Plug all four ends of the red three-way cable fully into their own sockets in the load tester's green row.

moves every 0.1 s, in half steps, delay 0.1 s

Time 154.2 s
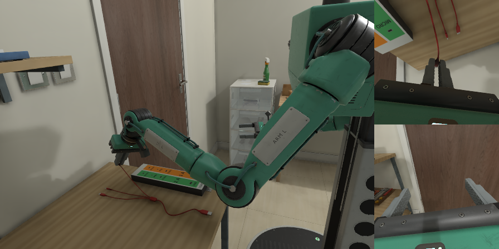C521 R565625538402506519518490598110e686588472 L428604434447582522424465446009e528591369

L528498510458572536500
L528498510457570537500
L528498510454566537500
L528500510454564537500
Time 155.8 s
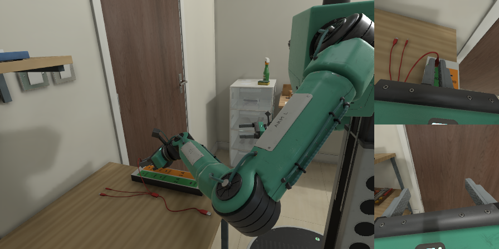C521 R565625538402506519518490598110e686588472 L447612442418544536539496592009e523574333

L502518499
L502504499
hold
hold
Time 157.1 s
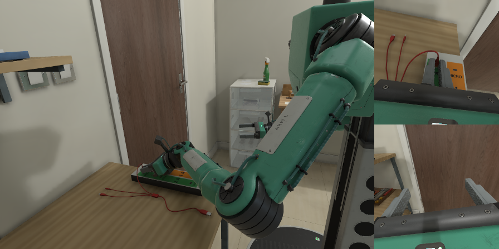C521 R565625538402506519518490598110e685588472 L447617442418542538541499591009e524576334

L504514503
L503512501
hold
hold
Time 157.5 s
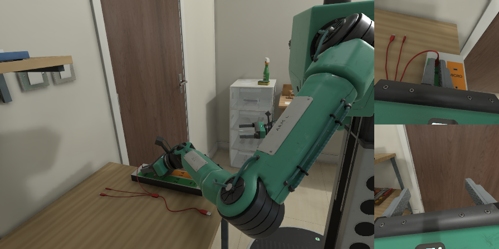C521 R565625538402506519518490598110e685588472 L447618442417541537541499591009e525577335

L502514499
L502518499
L502520499
L502518499
hold
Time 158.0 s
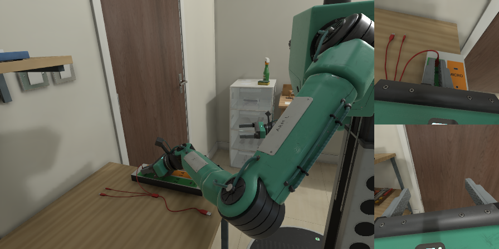C521 R565625538402506519518490598110e685588472 L447618442417541538541499591009e525577335

hold
hold
L502514499
L502508499
L502502499
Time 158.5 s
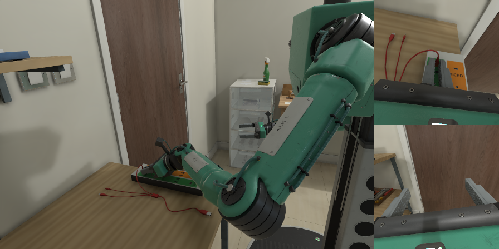C521 R565625538402506519518490598110e685588472 L447618442417541538541499591009e525578335

L502498499
L502496499
hold
hold
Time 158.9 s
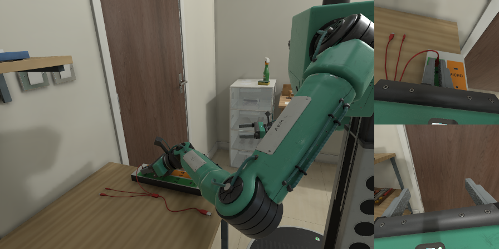C521 R565625538402506519518490598110e686588472 L447618442418543537541499591009e524577335

hold
L503498501
L503502501500498500510
L502502499500500500509
L502502499500500500500
L500498500
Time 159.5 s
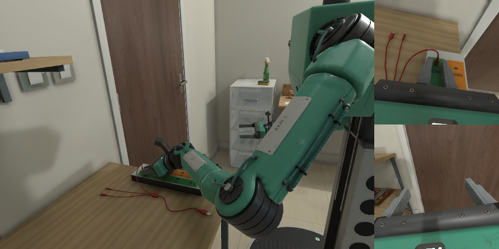C521 R565625538402506519518490598110e686588472 L447619442418543537541499591018e525577335

L504494500
L523482492502500499500
L540464485505498497500
L534434486515490490500
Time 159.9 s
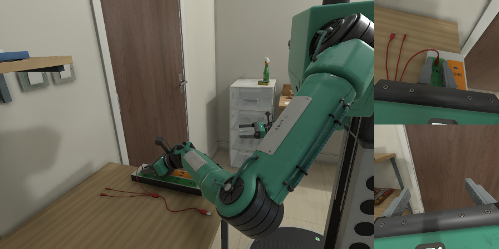C521 R565625538402506519518490598110e686588472 L449617442418543537540498591018e525576333

L514412492525482479500
L494422497540470469500
L477446495552462462500
L464476492558456459500
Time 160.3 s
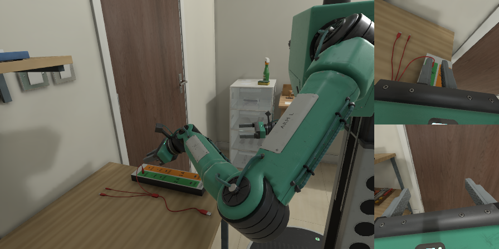C521 R565625538402506519518490598110e685588472 L452602439420548535526475593018e525573330

L458494489558450457500
L455502488557448458500e508536539
L452504487555444459503e509536545
L453504489555442459500
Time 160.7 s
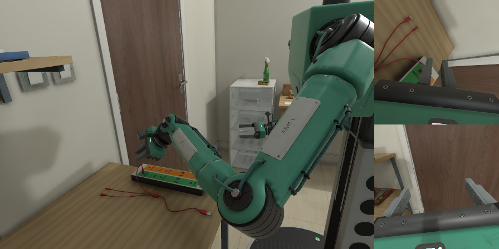C521 R565625538402506519518490598110e686588472 L443599437426559532480435573018e526578335

L455504488553440460500
L455504488550438462500
L455502488548436463500
L454502486546434463500
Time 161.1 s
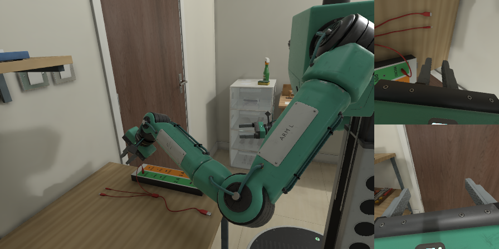C521 R565625538402506519518490598110e685588472 L432601434434570528434428524021e526585347

L454502486544432464500
L452500487541430466500
L454502486539428467500
L461514487538426470500
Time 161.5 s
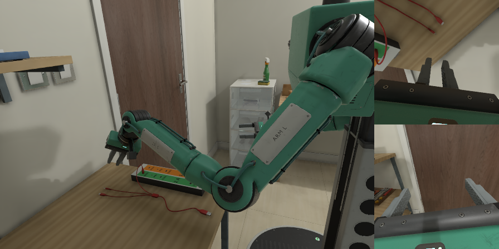C521 R565625538402506519518490598110e686588472 L422602431443579523420452464021e524587362

L469532489537426471500
L485558492534424470500
L497580495529428473500
L503576496518452483500
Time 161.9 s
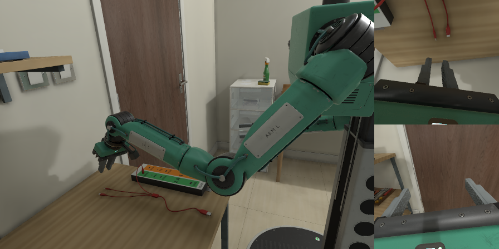C521 R565625538402506519518490598110e686588472 L415610429453586518447488416021e522586377

L504554498510476493500
L503526496504490498500
L504508498
L502498499
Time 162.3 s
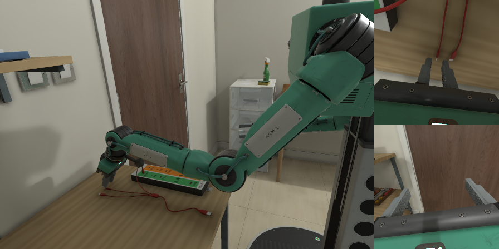C521 R565625538402506519518490598110e686588472 L415623429457589515468501405021e524588382

hold
hold
hold
L502514499
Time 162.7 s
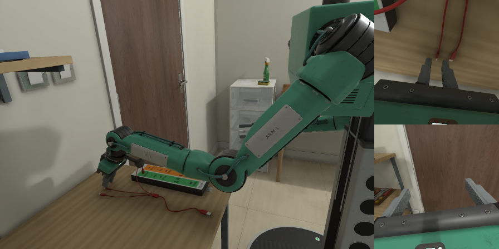C521 R565625538402506519518490598110e686588472 L415623429456589515468500405021e524588382

L500528500500502500500
L500528500
L500516500
L502508499
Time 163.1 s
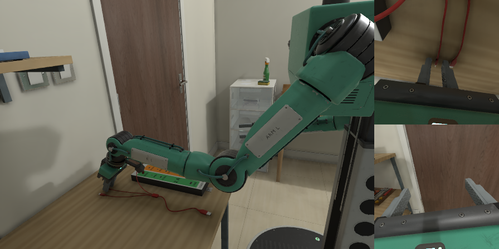C521 R565625538402506519518490598110e686588472 L415629429457589515467500406021e524588382

hold
L502500499500500500479
hold
hold
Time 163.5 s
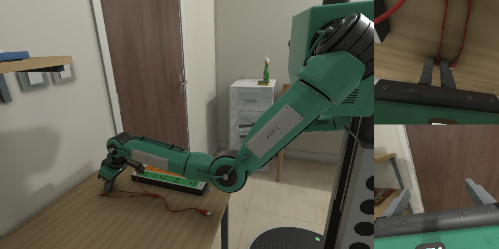C521 R565625538402506519518490598110e686588472 L415629429457589516467500406006e525588382

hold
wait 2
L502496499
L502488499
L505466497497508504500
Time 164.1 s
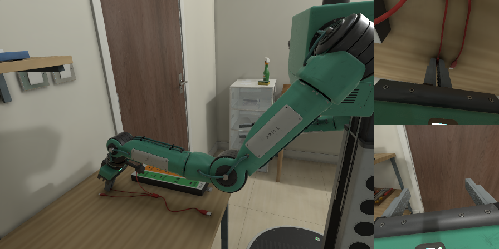C521 R565625538402506519518490598110e685588472 L415629429457589515467500406005e525588382

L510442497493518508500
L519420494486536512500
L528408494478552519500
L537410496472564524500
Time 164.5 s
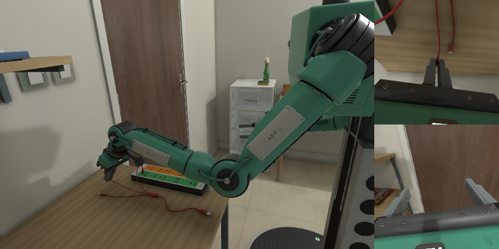C521 R565625538402506519518490598110e686588472 L418615428453587517450490414006e525589377

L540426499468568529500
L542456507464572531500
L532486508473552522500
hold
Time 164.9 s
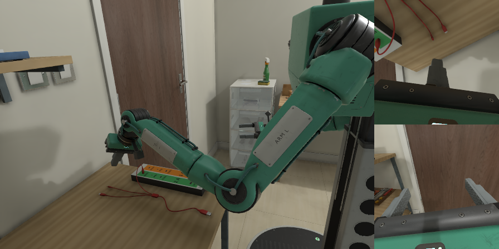C521 R565625538402506519518490598110e685588472 L426602428444580521422458453000e526589362

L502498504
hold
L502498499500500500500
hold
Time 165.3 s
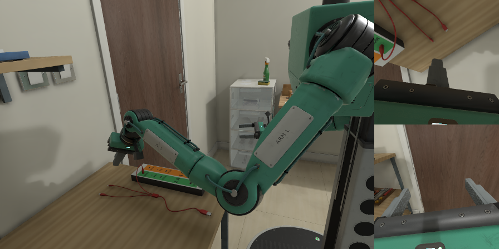C521 R565625538402506519518490598110e685588472 L426602428444580522421456457000e527589360

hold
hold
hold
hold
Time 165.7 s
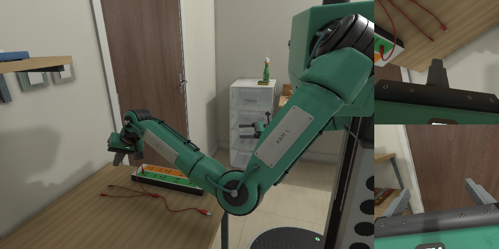C521 R565625538402506519518490598110e686588472 L426602428444580522421456457000e527589360

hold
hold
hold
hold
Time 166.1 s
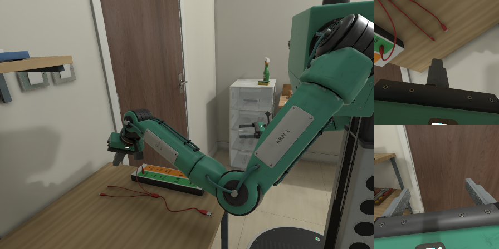C521 R565625538402506519518490598110e686588472 L426602428444580522421456457000e527589360

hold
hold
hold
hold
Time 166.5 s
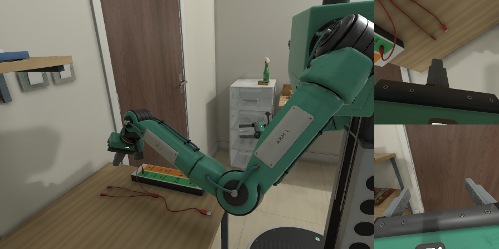C521 R565625538402506519518490598110e685588472 L426602428444580522421456457000e527589360

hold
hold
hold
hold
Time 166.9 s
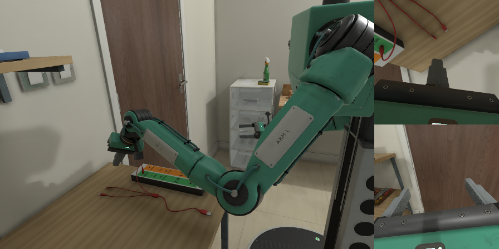C521 R565625538402506519518490598110e685588472 L426602428444580522421456457000e527589360

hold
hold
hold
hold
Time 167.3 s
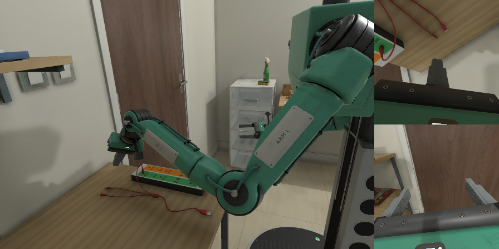C521 R565625538402506519518490598110e685588472 L426602428444580522421456457000e527589360

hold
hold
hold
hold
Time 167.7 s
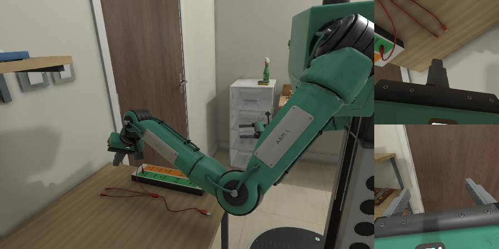C521 R565625538402506519518490598110e686588472 L426602428444580522421456457000e527589360

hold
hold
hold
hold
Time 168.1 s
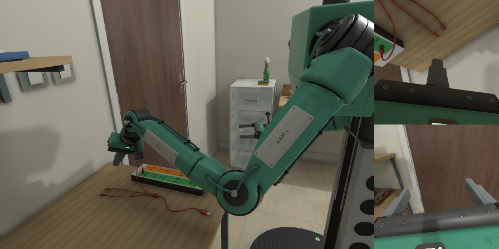C521 R565625538402506519518490598110e686588472 L426602428444580522421456457000e527589360

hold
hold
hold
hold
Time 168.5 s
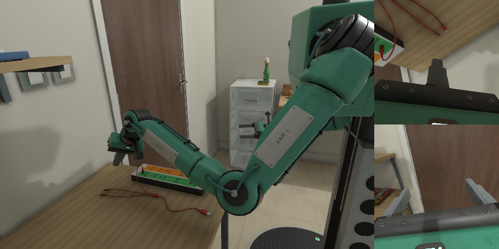C521 R565625538402506519518490598110e686588472 L426602428444580522421456457000e527589360

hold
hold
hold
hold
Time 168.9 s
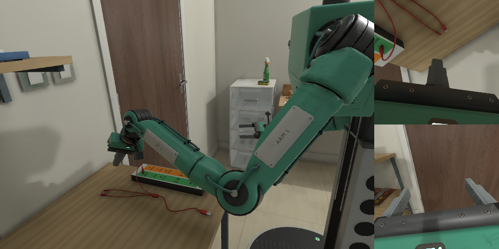C521 R565625538402506519518490598110e686588472 L426602428444580522421456457000e527589360

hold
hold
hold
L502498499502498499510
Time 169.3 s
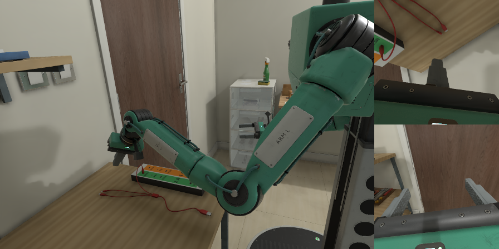C521 R565625538402506519518490598110e685588472 L426602428444580522421456457000e527589360

L495506503510484493507
L487516505517468486503
L480524509524452478500
L476530511530442472511
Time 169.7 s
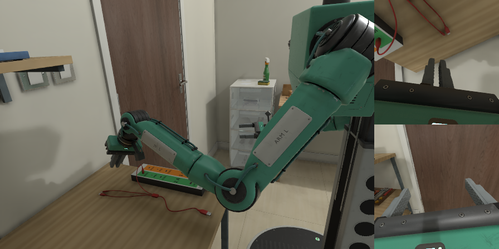C521 R565625538402506519518490598110e685588472 L424605429447582521426467441013e526589364

L474532512530438472500
L474532510529438473500
L480542509520454482500
L487552505509476491500
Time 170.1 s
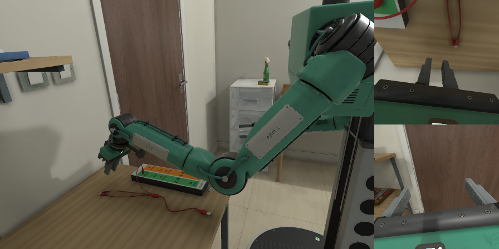C521 R565625538402506519518490598110e685588472 L418613432456588519456497410021e524588379

L492550502503490496500
L494538501
L498520501
hold
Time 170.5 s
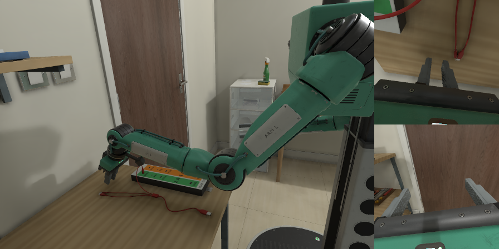C521 R565625538402506519518490598110e686588472 L416623433458589517463500407021e524588383

L502498499
hold
hold
hold
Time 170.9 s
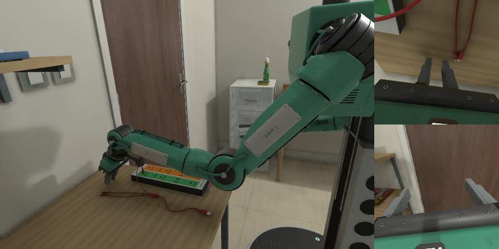C521 R565625538402506519518490598110e686588472 L416623433458589517462500407021e524588383

L497490479500478500500
L491486459500458500500
L491494455501458502500
L493506463501468502500
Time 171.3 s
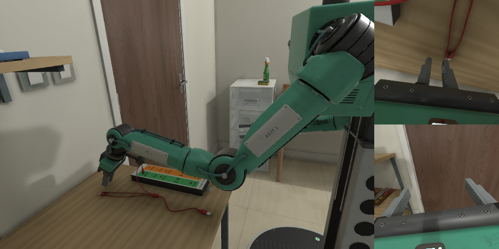C521 R565625538402506519518490598110e686588472 L415622427455589509481501402021e524588383

L496508477500482500500
hold
hold
hold
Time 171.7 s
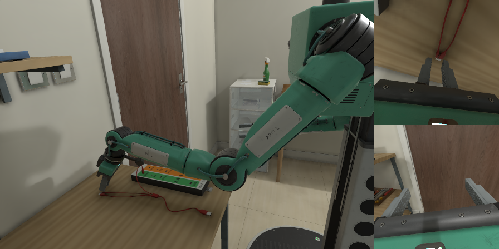C521 R565625538402506519518490598110e686588472 L414623423454589505492501400021e525588384

L502514499500502500494
L502528499500504500500
L502528499
L502518499
